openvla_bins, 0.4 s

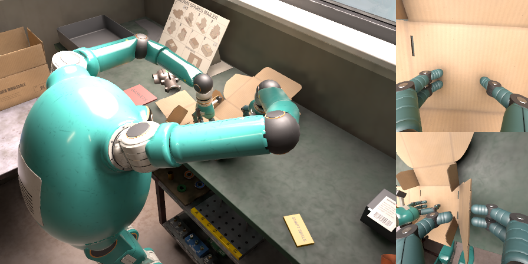R 196 -18 1299, -5 42 91, 63 71 -30, 30, tips 0 -24 130, 12 23 131, -12 23 130. L 36 -9 1508, 8 70 71, 61 53 -59, 67, tips 0 41 142, 12 -42 144, -12 -43 143. Base. Camera 982, 0 -76 -64

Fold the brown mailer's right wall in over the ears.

140 83 165 136 132 121 60 128 128 128 128 128 128 128 128 128 128 128 128 128 128 128 143 128 129 128 128 128 128 128 129 129 128 128 128
